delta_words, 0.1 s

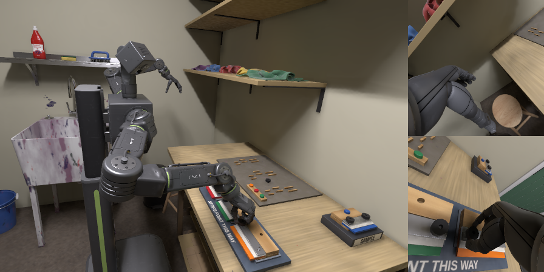R 162 501 618, 0 100 0, 99 0 -12, 17, tips 10 19 105, 15 59 105, 6 37 59, -9 35 52, -18 34 47. L -198 187 1510, 0 100 0, -92 0 -40, 81, tips 13 10 103, 18 -89 104, 3 -90 105, -11 -90 102, -24 -88 86. Base. Camera 559, 2 31 95, 100 -6 0

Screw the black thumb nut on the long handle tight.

R right 0 close 8t486506500i512494500m500500500r500500500l500500500 L right 0 tipaway 0 B500500500
